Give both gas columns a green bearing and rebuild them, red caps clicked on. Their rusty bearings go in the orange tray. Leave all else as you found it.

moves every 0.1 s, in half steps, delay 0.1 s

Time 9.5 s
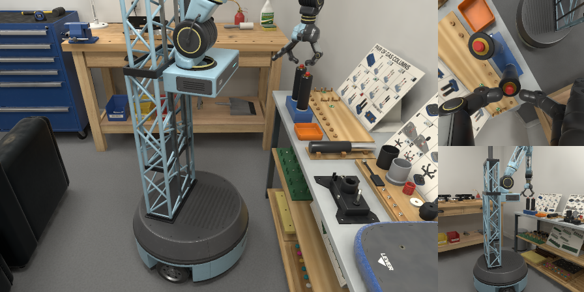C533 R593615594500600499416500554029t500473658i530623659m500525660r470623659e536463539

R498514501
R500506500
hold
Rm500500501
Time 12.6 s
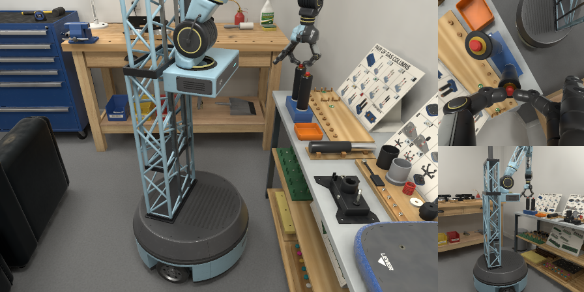C533 R592616595500600499416500554010t500480658i530610669m500514660r470610669e537463539

R495498504t500510494i500502499m500484491r500502499
R498496501
R497494500t500511493i500501499m500483489r500501499
R497492500
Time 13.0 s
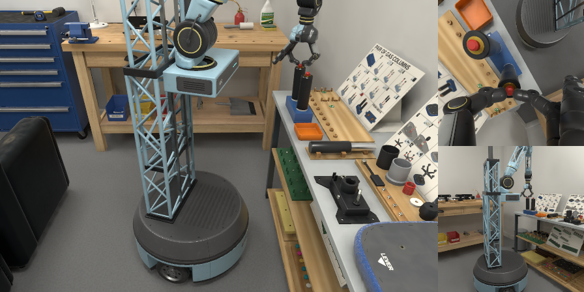C533 R592616596500600499416500554010t500480659i530610669m500513661r470610669e536462540

Rt500512493i500498501r500498502
R500490500i500495503m500483489r500495503
Ri500495503r500496502
Rt500513493i500495503m500484491r500499500
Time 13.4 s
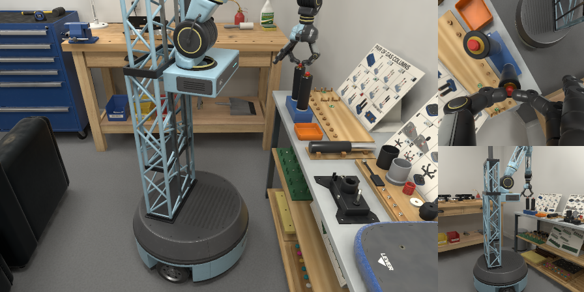C533 R592615596500600499416500554007t500481659i530606671m500511660r470605672e536462540

hold
Ri500497502
Rt500511493i500498501m500487493r500508495
R502500496t500509495i500501499m500490495r500509494
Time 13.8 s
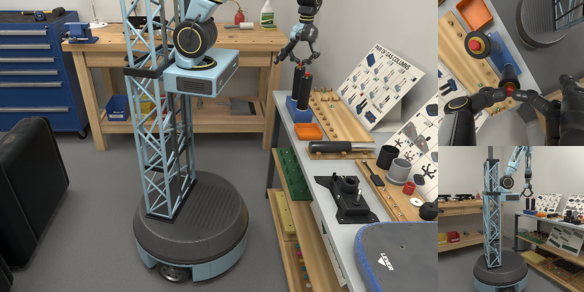C533 R592614596500600499416500554007t500481659i530602674m500511660r470602674e535462540

R505502493t500508495i500503498m500492496r500510493
R508504494t500506496i500504497m500496498r500510493
R506506495i500506496r500511492
Ri500507495r500511492
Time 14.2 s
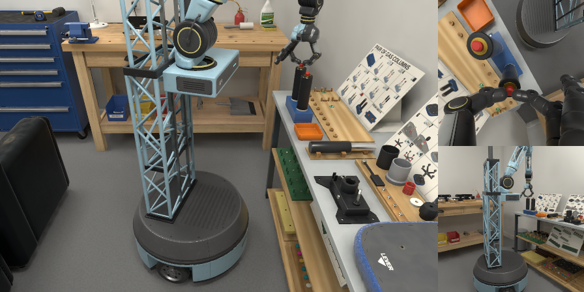C533 R593615595500600499416500554007t500481659i530606671m500511660r470608670e536462539

Rt500505497i500507495r500510493
hold
Ri500504498r500507495
hold
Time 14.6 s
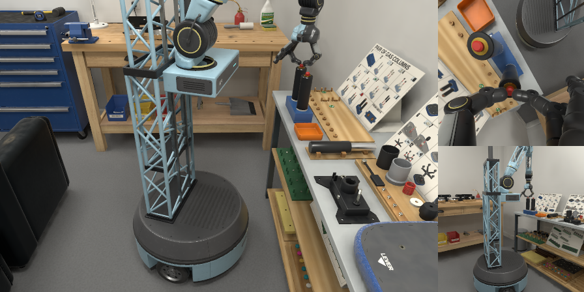C533 R593615595500600499416500554007t500481659i530613666m500512660r470616664e536463539

Rt500504498m500497499r500502498
Rt500501499i500498501m500499499r500499501
Rt500499500i500499500m500501500r500498502
Ri500499500
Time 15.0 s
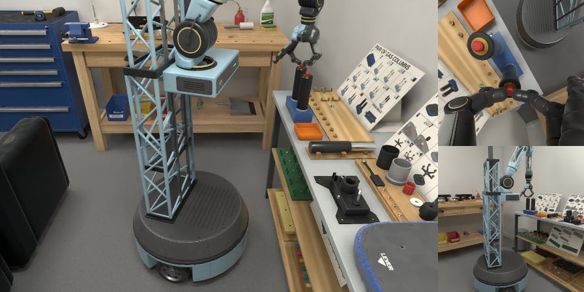C533 R593615595500600499416500554007t500481659i530613666m500512660r470618663e536463539

Rt500498500
Rm500502500
Rt500496500m500505500
Rt500494500i500504498m500511501r500502498
Rt500492499i500508495m500515500r500505495
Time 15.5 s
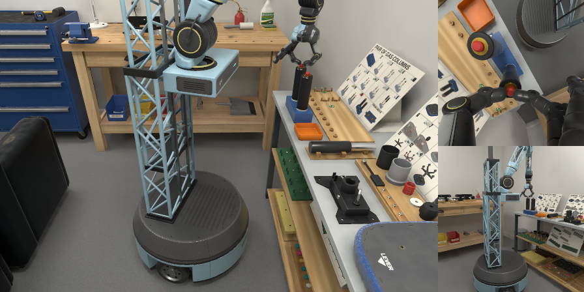C533 R593615595500600499416500554013t500478659i530613666m500514659r470616665e536463539

Rt500490499i500508494m500519500r500507494
Rt500489501i500506495m500520500r500507495
Rt500489503i500505496m500518501
Rt500489508i500504496m500509506r500502498
